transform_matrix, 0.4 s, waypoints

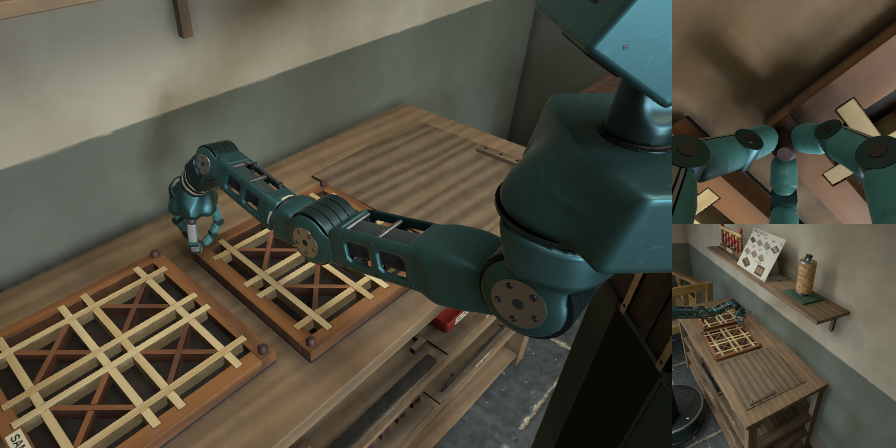R 585 -456 49, 8 -6 -100, -88 47 -9, 12, tips 0 -14 151, 13 7 152, -13 7 152. Base. Camera 317 420 745, -2 -80 -60, -100 3 0
matrix: -0.469 -0.880 0.076 0.585 -0.883 0.466 -0.056 -0.456 0.014 -0.093 -0.996 0.049; gripper: 0.012; thumb: 0.000 -0.014 0.151; index: 0.013 0.007 0.152; middle: -0.013 0.007 0.152
base: 0.000 0.000 0.000

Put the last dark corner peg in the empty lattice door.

matrix: -0.469 -0.880 0.076 0.585 -0.883 0.466 -0.055 -0.456 0.013 -0.093 -0.996 0.047; gripper: 0.000; thumb: 0.000 -0.001 0.145; index: -0.006 -0.003 0.140; middle: 0.004 -0.003 0.141
